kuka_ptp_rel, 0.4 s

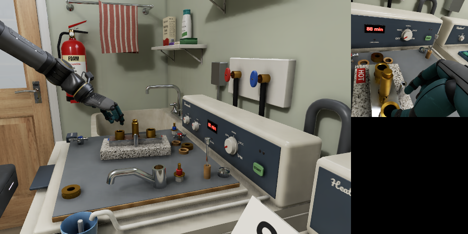R joints -35 2 -3 123 -62 37 137, 476 159 127, 37 33 -87, 66 -75 0, 17, tips 13 19 105, 13 60 106, 5 36 63. Torso joints 578. Base. Camera 414 -615 335, 31 92 -25, 95 -32 0

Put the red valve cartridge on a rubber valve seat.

PTP_REL {A1 2.06, A2 -0.44, A3 -1.75, A4 0.58, A5 -0.30, A6 -1.71, A7 -1.27}
GRIP(19.2)
SET_thumb({thumb_x -0.2, thumb_y -1.7, thumb_z 0.1})
SET_index({index_x 0.0, index_y 0.9, index_z 0.2})
